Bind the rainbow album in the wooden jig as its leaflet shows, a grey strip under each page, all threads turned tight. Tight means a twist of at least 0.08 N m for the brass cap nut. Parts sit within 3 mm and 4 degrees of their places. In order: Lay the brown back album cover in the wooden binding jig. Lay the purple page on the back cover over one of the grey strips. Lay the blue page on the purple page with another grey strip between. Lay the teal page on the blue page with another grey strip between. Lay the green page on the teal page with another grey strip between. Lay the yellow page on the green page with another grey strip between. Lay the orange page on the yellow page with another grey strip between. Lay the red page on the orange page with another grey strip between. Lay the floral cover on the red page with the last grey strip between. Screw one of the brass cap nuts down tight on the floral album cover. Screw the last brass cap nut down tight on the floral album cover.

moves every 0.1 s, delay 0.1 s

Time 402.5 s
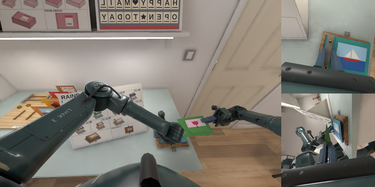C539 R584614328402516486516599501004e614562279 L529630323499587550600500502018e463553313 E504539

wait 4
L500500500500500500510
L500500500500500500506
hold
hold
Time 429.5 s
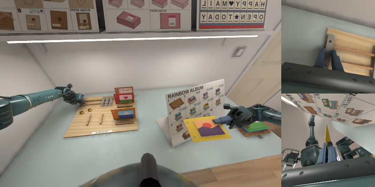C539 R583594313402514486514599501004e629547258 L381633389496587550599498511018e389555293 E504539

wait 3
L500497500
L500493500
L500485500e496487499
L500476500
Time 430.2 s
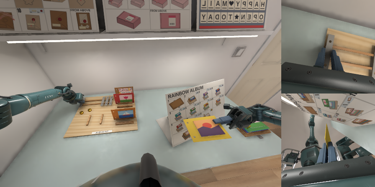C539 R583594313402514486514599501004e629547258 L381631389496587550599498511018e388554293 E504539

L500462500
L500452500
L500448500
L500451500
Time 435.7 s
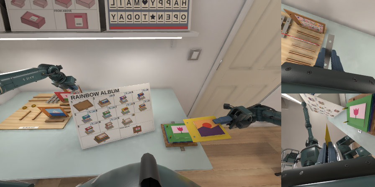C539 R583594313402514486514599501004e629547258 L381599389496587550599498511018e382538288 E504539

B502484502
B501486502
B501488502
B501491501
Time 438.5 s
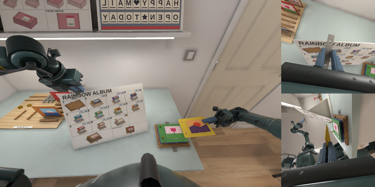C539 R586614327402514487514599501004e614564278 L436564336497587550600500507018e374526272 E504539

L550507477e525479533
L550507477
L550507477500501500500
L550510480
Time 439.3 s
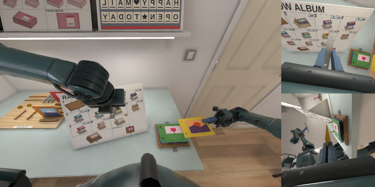C539 R586614327402514487514599501004e614564278 L475573319498587550600499505018e403512299 E504539

L542536501
L541538503
L541538503501501500500e550520518
L541538503e550521513
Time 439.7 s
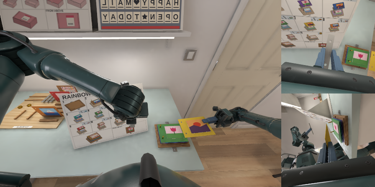C539 R586614327402514487514599501004e614564278 L496590319498587549600500505018e431521313 E504539

L541538503
L541539504500501499500
L540538504
L537536503500501500500
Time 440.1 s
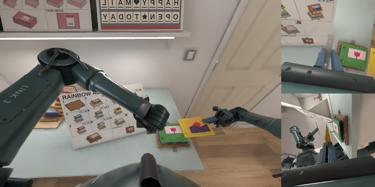C539 R586614327402514487514599501004e614564278 L511604320498587550600500504018e446529315 E504539

L534532503500501500500
L525524503
L515514502
L506506502
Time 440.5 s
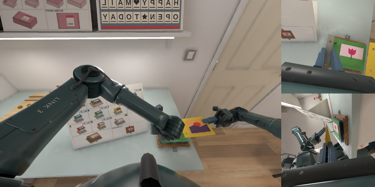C539 R586614327402514487514599501004e614564278 L526618321499587550600500503018e462541314 E504539

hold
hold
hold
L500500500
hold
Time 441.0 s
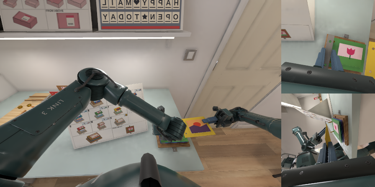C539 R586614327402514487514599501004e614564278 L527619321499587550600500503018e462541314 E504539

L502502501
L505503503
L508506504
L509508504
L506509503
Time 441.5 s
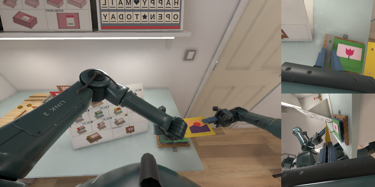C539 R586614327402514487514599501004e614564278 L530621322499587550600500503018e465543313 E504539

L503509502
L500512501e503503499
L500515500
L500512499
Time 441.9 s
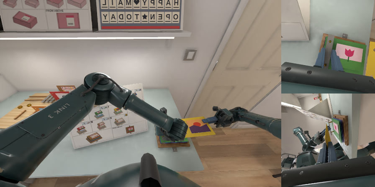C539 R586614327402514487514599501004e614564278 L531625323499587550600500503018e466545313 E504539

L500507499
L500503500
hold
hold
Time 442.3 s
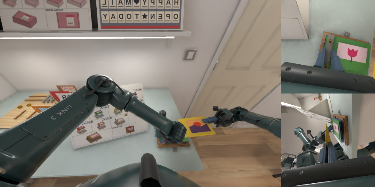C539 R586614327402514487514599501004e614564278 L531628323499587550600500503018e467546312 E504539

L500500500500500500510
L500500500500500500506
hold
hold
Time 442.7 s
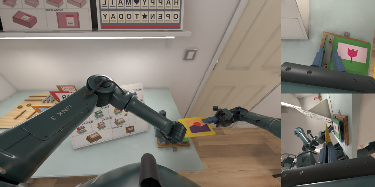C539 R586614327402514487514599501004e614564278 L531628323499587550600500503024e467546312 E504539

L500499500
L500495500
R498500500 L500489500
R490501500 L499481497
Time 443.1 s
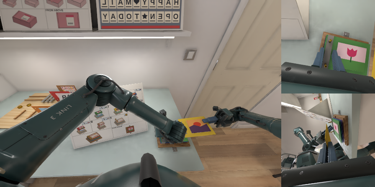C539 R586614327402514487514599501004e614564278 L531627323499587550600500503024e466546312 E504539

R480502500e503492499 L498476491
R466503501 L496476480
R455504501499499500500 L493478472
R458504501 L493483472
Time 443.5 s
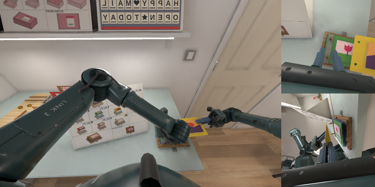C539 R572616327402514486514599500004e615562277 L529617315499587550600500502024e465540313 E504539

R468503501 L494487476
R482502500 L497493485
R493501500 L499497493
hold
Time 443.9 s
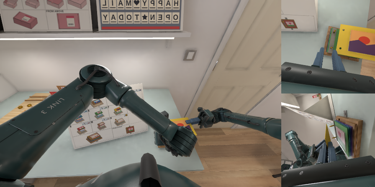C539 R563617328402514486514599500004e615561278 L528613308499587550600500503024e466538313 E504539

hold
hold
R496501500 L500500500500501500500
R492502499
R487504498
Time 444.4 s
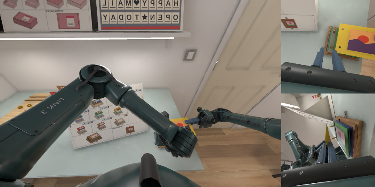C539 R562617328402514486514599500004e615561278 L528613308499587550600500502024e466538313 E504539

R485506498
R488508499
R493509500
R497512500
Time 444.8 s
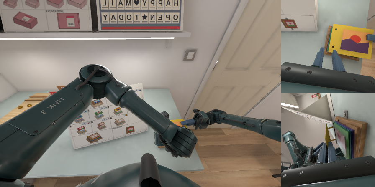C539 R557620327402514486514599500004e614563278 L528613308499587550600500502024e466538313 E504539

R499514500
R500511500
R501507500e496502504
R500503500
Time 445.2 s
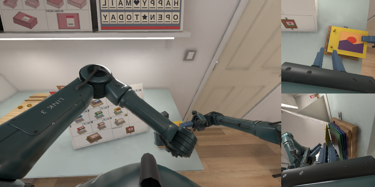C539 R557625327402514486514599500004e611566280 L528613308499587550600500502024e466538313 E504539

hold
hold
hold
R500500500500500500513
hold
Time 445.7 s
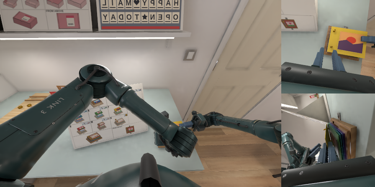C539 R557625327402514486514599500005e611566280 L528613308499587550600500502024e466538313 E504539

hold
hold
R503500500 L497498500500501501500
R507500501 L493495501499504501500
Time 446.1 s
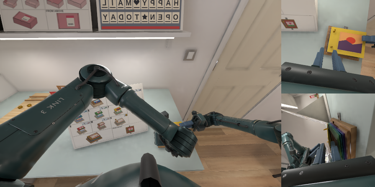C539 R557625327402514486514599500017e611566280 L528613308499587550600500502024e465538313 E504539

R513500502 L485490503498509502492
R519500503 L476484504496514504500
R522499503 L471480505495517505500
R522496503 L470479505495519505500
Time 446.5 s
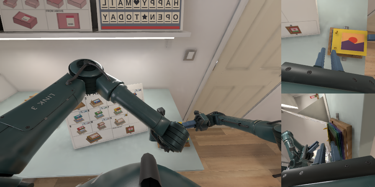C539 R563625328402514486514599500017e610567280 L520608309503589546599504486016e453531315 E504539

R517491502 L470479505495519505500e457476498
R509484501501499500500 L469479505495518506500
R500478498504499500500 L469479505495518506500
R490474493508498499500 L469480505495518505500
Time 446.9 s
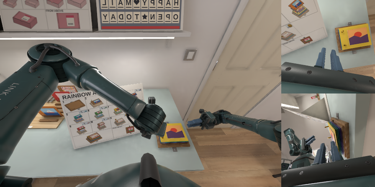C539 R569620329402514485514599501017e613563279 L507598312507592539591510459016e433522314 E504539

R481471488512497498503 L470480505495518505500
R473470484516496498500e521471481 L472481504495517505500
R469470482518495498500e517474483 L477484503496514504500
R467469482519494498500 L483489503497511503500
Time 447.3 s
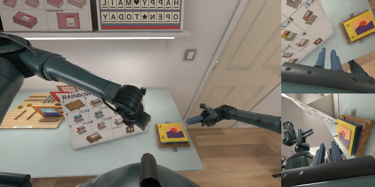C539 R560608323403519484516596521020e622552271 L494590314510595531577513437016e416518308 E504539

R467469482519495498500 L490494502498506502500
R468469482519495499500 L496497501
R468470482519495499500 L499499500500500501500
R468470482519495498500
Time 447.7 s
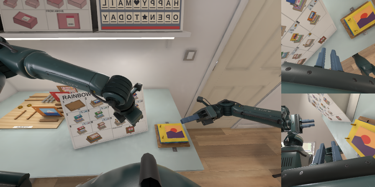C539 R546595316405527483516586548020e627545264 L491588314510595528571513431016e413517307 E504539

R470472483517495498500
R475476486514496499500
R482484491510497499500
R490491495506498500500
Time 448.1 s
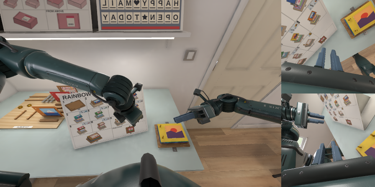C539 R534584309407533484514572568020e628542261 L491588314509595528571513431016e413517307 E504539

R496496498
R499498499500500500500
hold
hold
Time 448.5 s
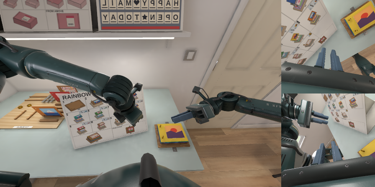C539 R532582308407534484514570571020e628541261 L491588314509595528571513431016e413517307 E504539

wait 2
B500502500
B500506500
B500509500
B499512500
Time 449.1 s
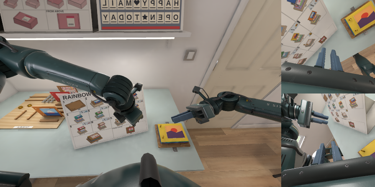C539 R532582308407534484513570570020e627542261 L491588314509595528571514431016e412517307 E504539

B499515500
B499518500
B499520500
B499523499
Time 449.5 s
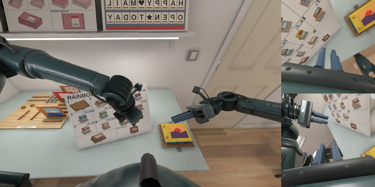C539 R532582308407534484514570570020e627542261 L491588314509595528571514431016e412517307 E504539

B499525499
B499527500
B499530500
B499532500
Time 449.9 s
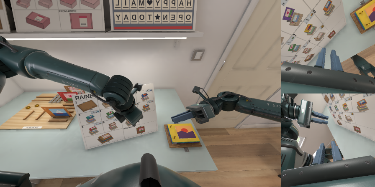C539 R532582308407534484514570570020e626542261 L491588314509595528571513431016e411517307 E504539

B499534499
B498535500
B498536500
B498537500
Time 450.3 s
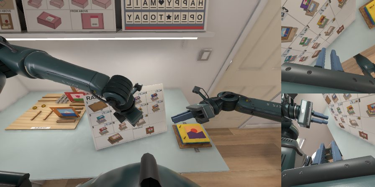C539 R532582308407534484514570570020e626542261 L491588314509595528571513431016e411517307 E504539

B498539499
B498540499
B499540499
B499540500
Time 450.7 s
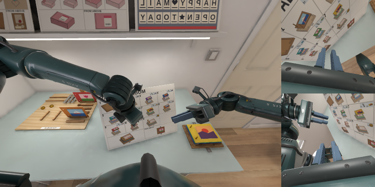C539 R532582308407534484514570570020e626542261 L491588314509595528571513431016e411517307 E504539

L500500501 B498540500
B498540500
B498540499
B498540499
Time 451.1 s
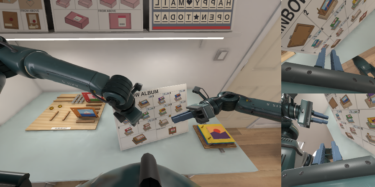C539 R532582308407534484514570570020e628542261 L491588315509595528571513431016e413517307 E504539

B498539499
B499537500
B499536500
B499535500
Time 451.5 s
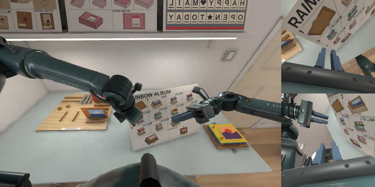C539 R532582308407534484514570570020e626542261 L491588315509595528571513431016e411517307 E504539

B498534500
B498531500
B499529499
B499527499
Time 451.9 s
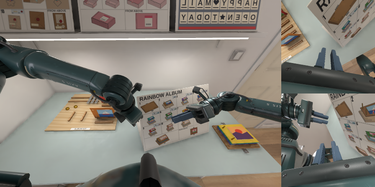C539 R532582308407534484514570570020e627542261 L491588315509595528571513431016e412517307 E504539

B499525500
B499522500
B499520500
B499517500
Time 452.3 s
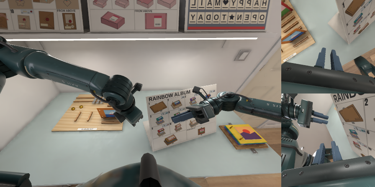C539 R532582308407534484514570570020e627542261 L491588315509595528571513431016e412517307 E504539

B499514500
B500511500
B500508500
B500505500
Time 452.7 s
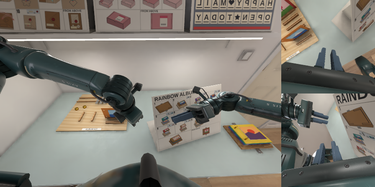C539 R532582308407534484514570570020e628542261 L491588315509595528571513431016e413517307 E504539

hold
hold
hold
hold
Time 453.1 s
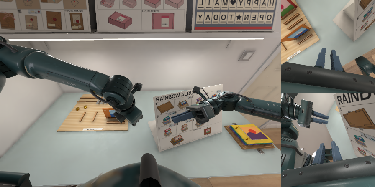C539 R532582308407534484514570570020e628542261 L491588315509595528571513431016e413517307 E504539

hold
R496492504503499500500 L495502505499503501500
R492482509507498499500 L489505511498507502500
R486469515512497499500 L479508519497512503500
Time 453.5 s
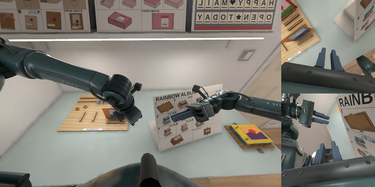C539 R530579310408535485513566574020e627540263 L488589317509596527568514428016e410518306 E504539

R482460520515496498500 L473511525496516504500
R479458523517496498500 L470512528495518504500
R477462525517496499500 L470512529495519505500
R475473528517495499500e481485528 L469512529495519505500
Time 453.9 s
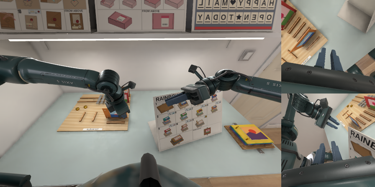C539 R522562319409541488509547588020e623534271 L476593328508598519547513413016e400524302 E504539

R473485531518495498500e477488531 L469511529495519505500
R469498535518496498500e473494533 L469512529495519505500
R467509538517496499500e469499534 L470512529496518505500
R466515539517496499500e467505533 L471511528496518504500
